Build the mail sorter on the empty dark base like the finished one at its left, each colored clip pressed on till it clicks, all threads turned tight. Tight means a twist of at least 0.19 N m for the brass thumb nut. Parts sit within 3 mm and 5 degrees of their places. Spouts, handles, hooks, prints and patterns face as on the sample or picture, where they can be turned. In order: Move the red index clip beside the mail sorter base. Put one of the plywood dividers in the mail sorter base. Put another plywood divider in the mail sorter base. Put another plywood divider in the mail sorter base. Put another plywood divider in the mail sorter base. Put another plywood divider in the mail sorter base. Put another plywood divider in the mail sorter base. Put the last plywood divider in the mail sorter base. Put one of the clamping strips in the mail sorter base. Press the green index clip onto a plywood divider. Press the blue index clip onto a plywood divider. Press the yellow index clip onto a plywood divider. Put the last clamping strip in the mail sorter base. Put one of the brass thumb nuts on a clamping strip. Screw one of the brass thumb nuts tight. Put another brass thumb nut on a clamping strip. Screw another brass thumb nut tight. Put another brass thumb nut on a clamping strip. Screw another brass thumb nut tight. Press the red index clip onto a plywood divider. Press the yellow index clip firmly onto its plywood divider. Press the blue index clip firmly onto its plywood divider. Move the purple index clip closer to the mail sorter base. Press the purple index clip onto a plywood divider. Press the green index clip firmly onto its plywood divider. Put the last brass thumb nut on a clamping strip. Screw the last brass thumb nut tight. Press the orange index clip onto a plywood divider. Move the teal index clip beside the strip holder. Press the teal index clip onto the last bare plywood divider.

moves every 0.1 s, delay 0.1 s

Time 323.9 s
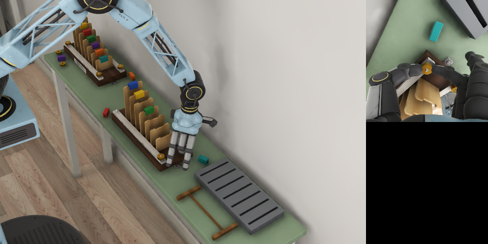C540 R506811586494600503468501405018t500478657i530595676m500520660r470602674e444649570

hold
Rt500514493m500475485r500505497
Rt500505498m500491496r500502499
Rt500499500m500499500r500501500
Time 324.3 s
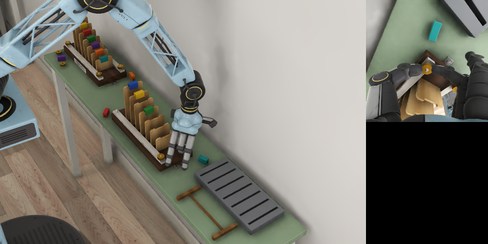C540 R506811586494600503467500406018t500478657i530595676m500520661r470603674e444649570

Rm500501500
Rt500499500r500499501
Rt500499500m500501500r500498501
Rt500497500i500505497m500503499r500503498
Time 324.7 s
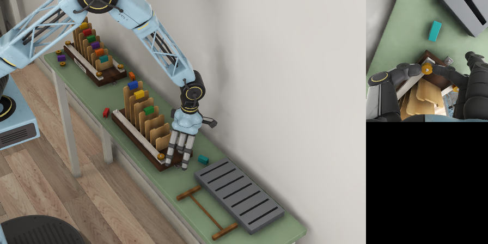C540 R506811586494600503466501406022t500476657i530595676m500522661r470602674e444649570

Rt500494500i500513493m500506499r500509494
Rt500493501i500517491r500513492
Rt500496501i500516490m500503500r500518488
R500499501t500499501i500516489r500511492
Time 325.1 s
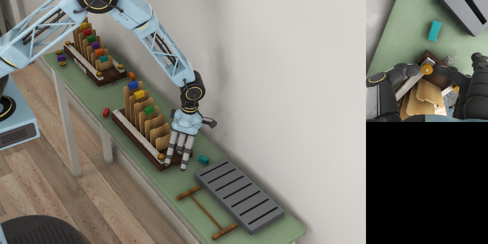C540 R506811586494600503466500406032t500471658i530609669m500527660r470609670e444649570

R500494501t500499500i500512490m500501500
R498487502500498500500t500500499i500509493r500505496
R493482506500495499500t500499500i500504497
R487480513500491499500t500500501i500505496r500505496
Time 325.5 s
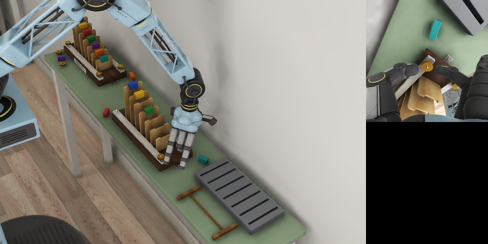C540 R505807587494600503469501405034t500470657i530622660m500528660r470618663e442646570

R481476521500487499500t500500501i500503497r500505495
R476473526500483499500r500505495e478477505
R473470528500482499500e475475505
R473470528500481500500e474476506
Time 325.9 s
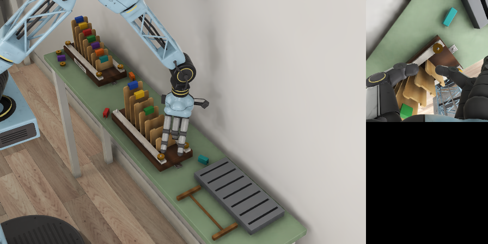C540 R496796597496600501490501401034t500470658i530624657m500528660r470619662e432636572

R474470529500481500500r500505496e474477506
R474470529500481499500e473478505
R473470528500482499500e473479504
R473470528500482500500r500504496
